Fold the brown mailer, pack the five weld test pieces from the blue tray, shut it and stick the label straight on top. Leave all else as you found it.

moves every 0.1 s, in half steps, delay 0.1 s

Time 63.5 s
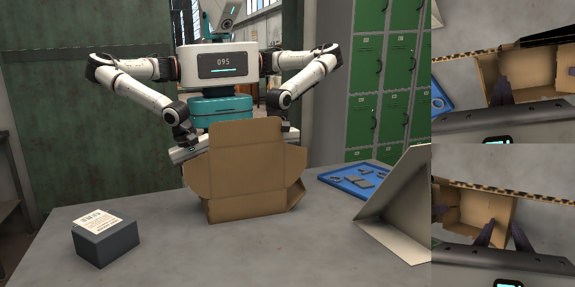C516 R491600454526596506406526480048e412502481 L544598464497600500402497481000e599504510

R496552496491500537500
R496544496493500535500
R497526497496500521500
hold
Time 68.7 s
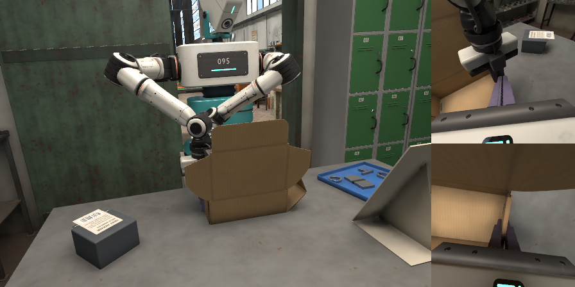C516 R487612453500600499402500480009e429503475 L485591463481559422403500524002e559511501

R497514500503500500510 L506546514
R497502500503500500506 L504548516
R500500500
hold
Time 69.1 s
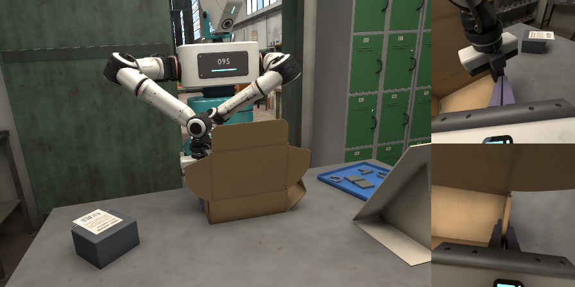C516 R487612453500600499402500480013e429503475 L485591463481559422403500524002e559511501

R499500499
R497502497500500500500
hold
hold
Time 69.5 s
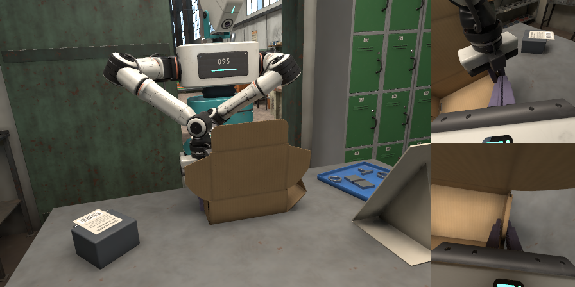C516 R487612453500600500402500480015e429503475 L485591463481559422403500524002e559511501

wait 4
R499502496
hold
hold
hold
R500504497500500500494
R501504499
hold
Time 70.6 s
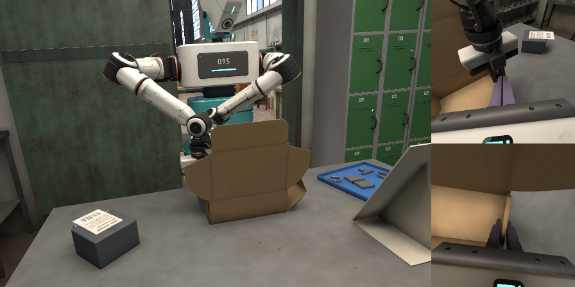C516 R487612453500600499402500480015e429503475 L485591463481559422403500524002e559511501

R499504499 L506546514
R499504499501498501497 L506530509517500497500
L504512504
L506502503
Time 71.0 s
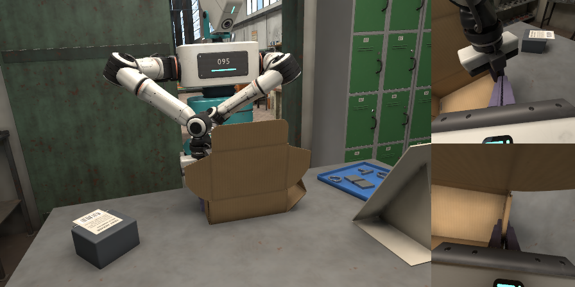C516 R487612453500600499402500479009e429503475 L485591463481561423403499523002e560511501

L507494499
L510492499
L508496500
L507506501
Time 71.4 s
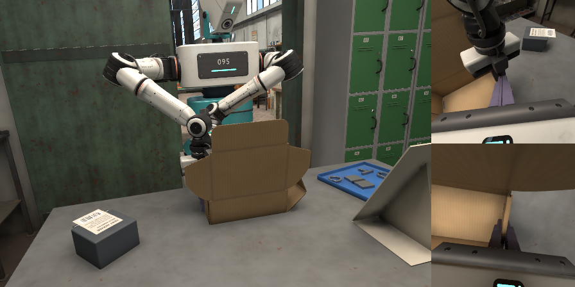C516 R487612453500600499402500479009e429502475 L486590463481565426403499524000e561508501

L504514501
L501520504
L501522507
L501530510
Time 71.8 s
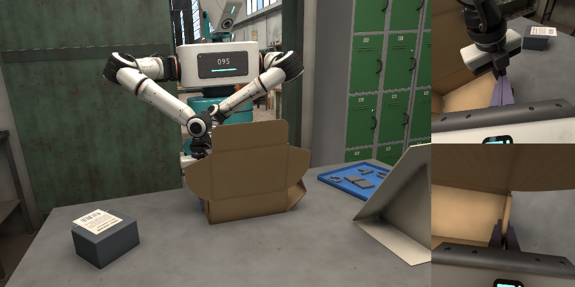C516 R487612453500600499402500479009e429502475 L487592463481564425403499523000e562509501

L504536513
L504536513506500497500
L503536514
hold
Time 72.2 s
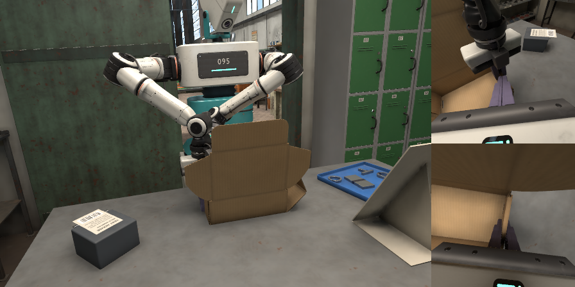C516 R487612453500600499402499479009e429503475 L487592463481561423403499523000e561511501

L501536513
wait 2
R500502500501500499506 L499542513
L497546514
R500502500501500501500 L497546514
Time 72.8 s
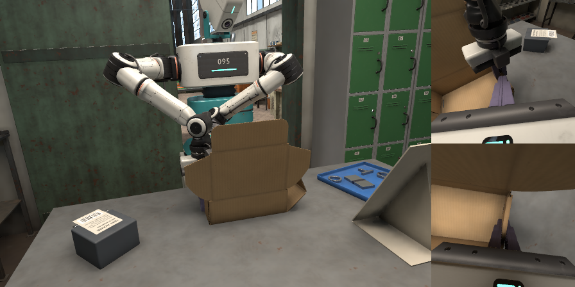C516 R487612453500600499402500479009e428503475 L487592464481560422403499522000e561511501

hold
hold
hold
hold
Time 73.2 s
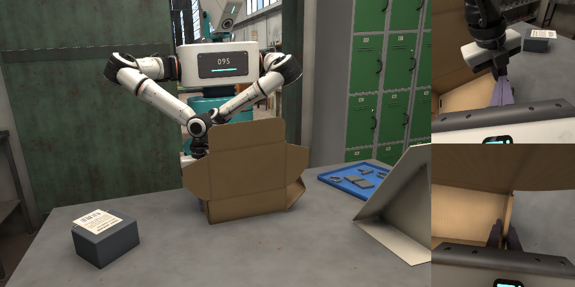C516 R487612453500600500402500479015e429503475 L487592463481560422403499522000e560512501

hold
hold
hold
hold
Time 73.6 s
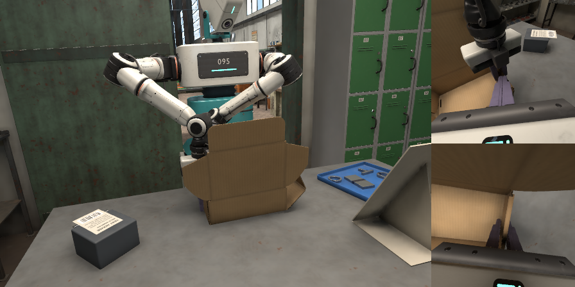C516 R487612453499600500402499479015e429503475 L487592463481560422403499522000e560512501

L500524508
L501510504
L500506503
hold
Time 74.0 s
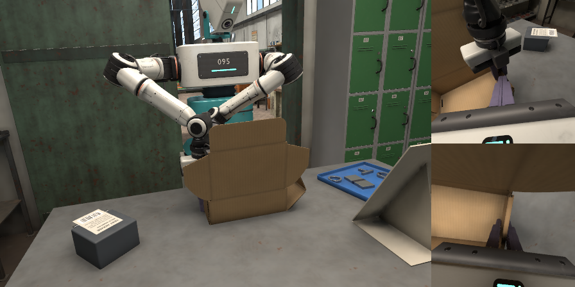C516 R487612453500600500402500479015e429503475 L487592463482562424403499523000e561510501

hold
L499506501
R500502500500500500493
hold
